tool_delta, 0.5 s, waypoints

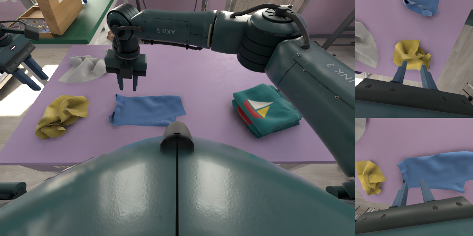R -170 364 364, -24 97 -1, 96 24 12, 32. L -419 309 331, 0 100 0, 0 0 -100, 36. Base. Head 0 57. Camera 1309, 0 84 54, 100 0 0

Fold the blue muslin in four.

R498699449477496486500 L500500500
